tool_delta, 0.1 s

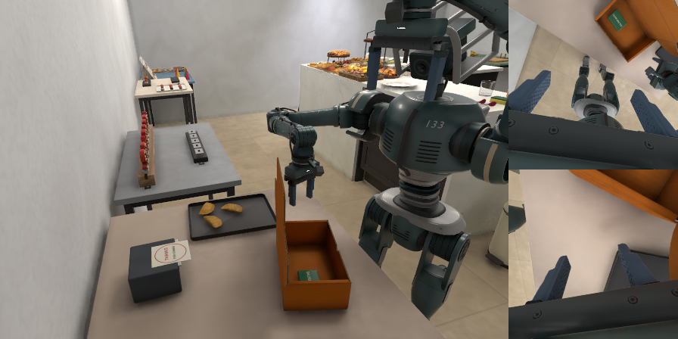R 136 535 883, -1 100 -1, -79 -1 -61, 66. L 274 133 614, 0 100 0, -58 0 82, 110. Base. Camera 657, -1 44 90, 100 3 0

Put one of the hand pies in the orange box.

R447496507500500487500 L500500500 B500500500
